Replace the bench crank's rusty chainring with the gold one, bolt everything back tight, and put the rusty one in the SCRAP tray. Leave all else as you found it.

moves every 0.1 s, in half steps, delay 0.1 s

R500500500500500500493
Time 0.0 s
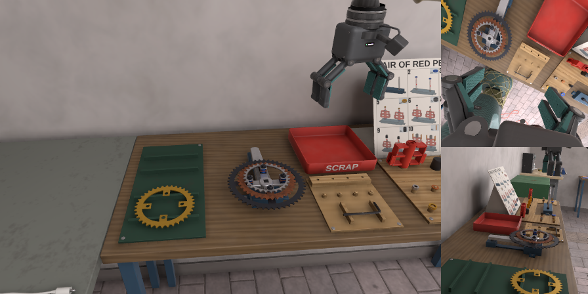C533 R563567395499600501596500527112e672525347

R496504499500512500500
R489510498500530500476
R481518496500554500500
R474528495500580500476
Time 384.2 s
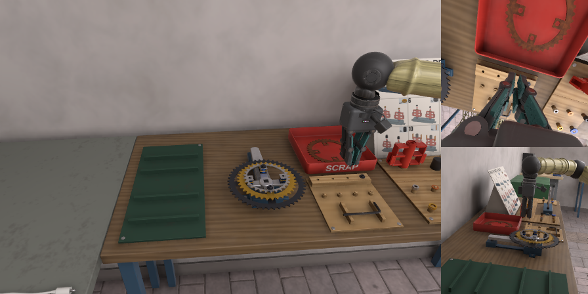C533 R584617420499600501600501508008e691568364

R435470485502484500500
R401488478500474500500e433480539
R382500472500470500500e418482546
R377502471500470500500e412482545
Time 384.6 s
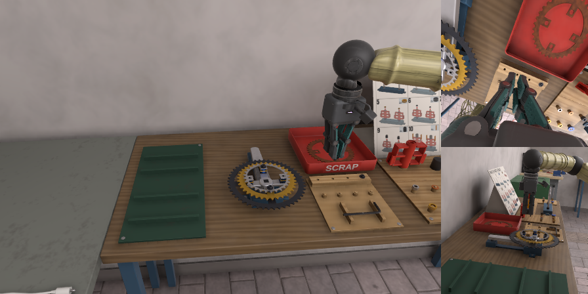C533 R568612416500600501597500523008e681563369

R379500469500470502500
R377498469500468502500
R379502470500468502500
R379500470500470502500
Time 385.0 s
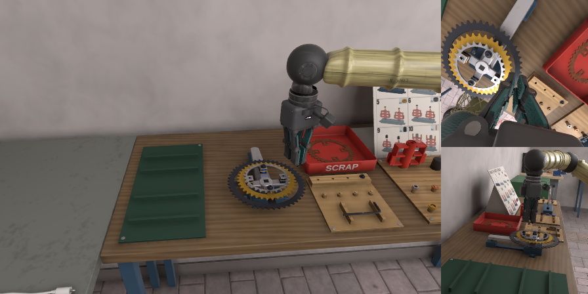C533 R541612410500600501589500545008e660558378

R382500472500470502500
R390502474500472502500
R421508482500480502500
R455512489500490502500
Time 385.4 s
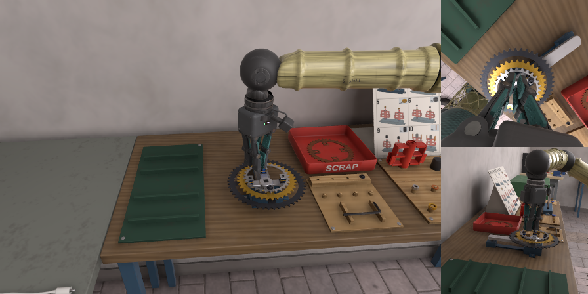C533 R516612404499600501577500564008e638556384

R485510495500496502500
R498504498
hold
hold
hold
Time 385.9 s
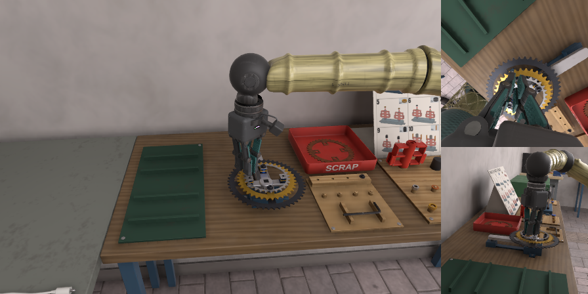C533 R513614403498600501575501566008e632557385

R498504500
R498508500
R498510502
R500510500
R500508500
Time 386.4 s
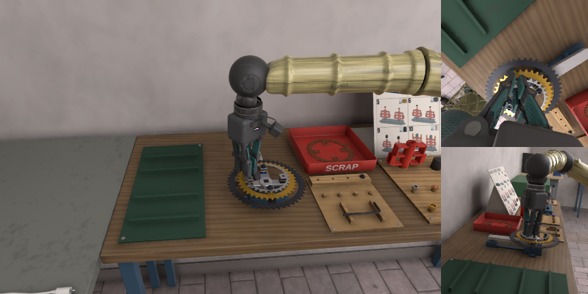C533 R512615403499600501575501566008e632557385

R500506500
R500504500
hold
R500500500
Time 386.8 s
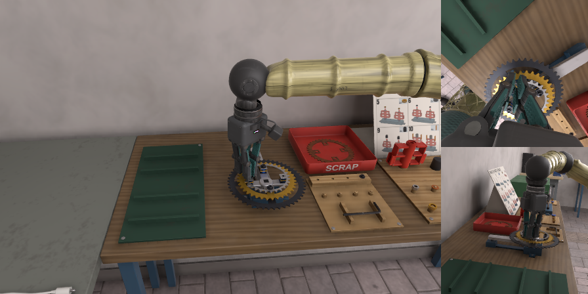C533 R512617403499600501575501566008e632558386

hold
R500500500500506500500
R505500503500544500500
R509502504500584500500
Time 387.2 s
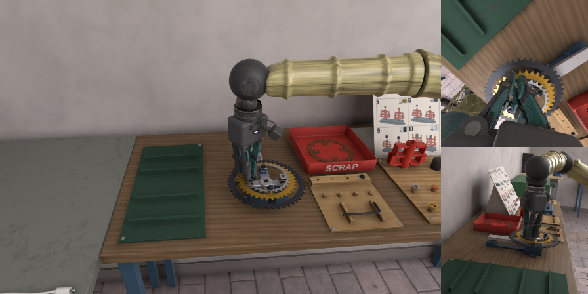C533 R512617403498600501579501561008e632558386

R513502503500602500500
R513502501500604498500
R514502497498604498500
R511502496498604500500
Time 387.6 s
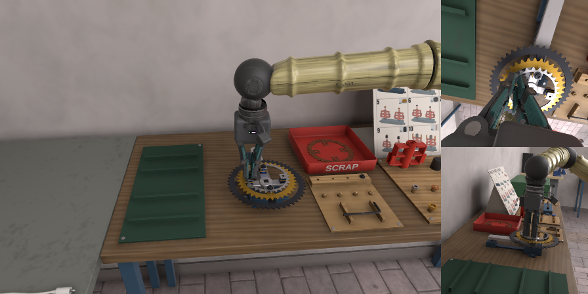C533 R515617404499600501599502490008e634551382

R511502494500606500500
R510502492500606498500
R508502490498606498500
R506502489498606500500
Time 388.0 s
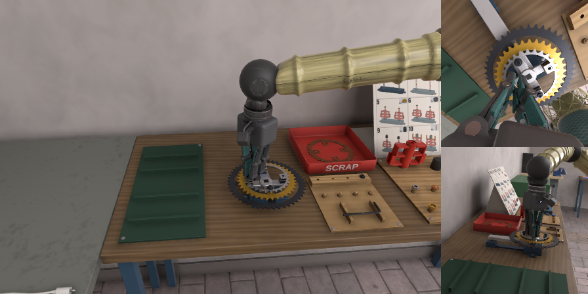C533 R518617403498600501562502422008e635543377

R501502487500604500500
R499502488500606498500
R497502486498608498500
R493502487498608500500
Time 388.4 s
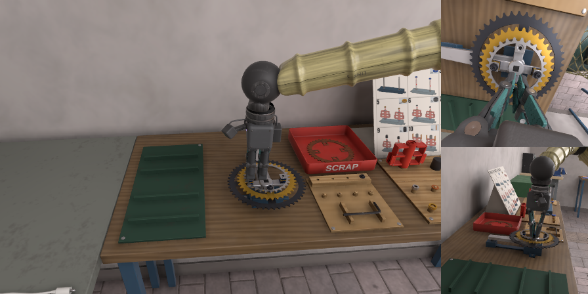C533 R519617400499600501487501401008e633533371

R492502490500610500500
R490502490500612500500
R486502493500610500500
R487502497498610500500e446444450
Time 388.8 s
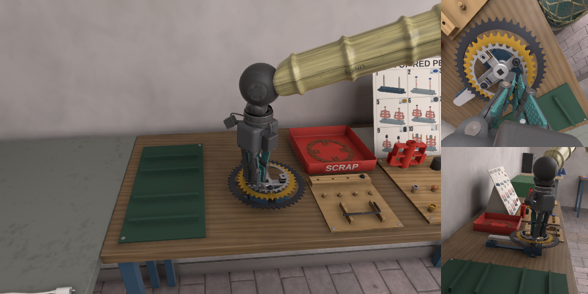C533 R517617397498600501418499443008e627522363

R485502499498610500500e442446447
R484502501500612498500
R485502505500612498500
R487502507500610500500
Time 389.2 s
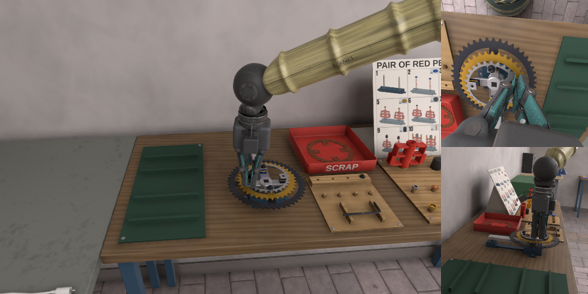C533 R514617396499600500403499523008e615510351

R488500509502610500500
R490500512502610498500e421464437
R494500509500590498500e431472447
R497500507502546500500e463486471
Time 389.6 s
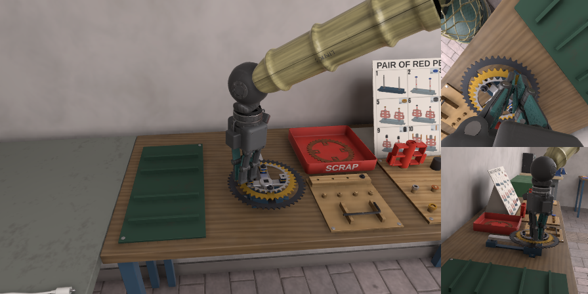C533 R511617398498600500450499587008e600502340

hold
hold
hold
R502500500500494500510e510504508
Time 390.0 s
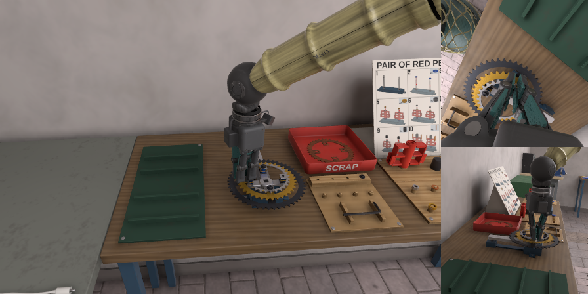C533 R511617399498600501461499592008e596500336

R502498498500482500507e528512525
R503498495500456500500e550522543
R505498493502432500500
R507500492502416500500
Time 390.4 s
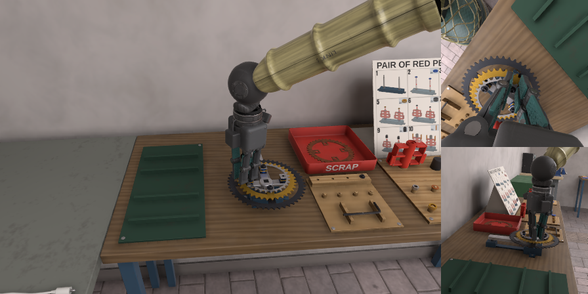C533 R511617398498600501441498581015e602503341

R509498492500402500500
R513500493500392500500
R516502497500388500500
R514502499500386500500
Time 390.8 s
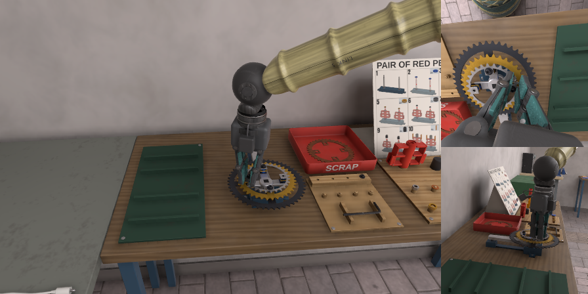C533 R514617397498600501402498518015e615511352

R513500503500386500500e550554551
R513502505500386500500
R510500508502388500500
R508500510502390500500
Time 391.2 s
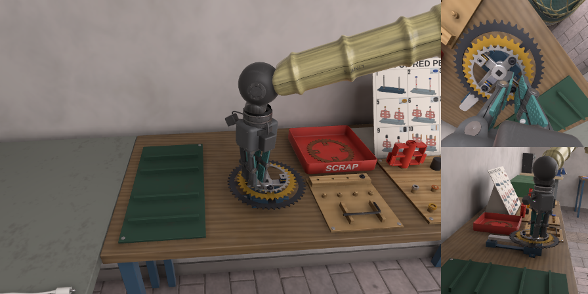C533 R517617397498600501423499437015e627523363

R506500511500392498500
R504502511500392498500
R501502512500394500500
R497500513500396500500
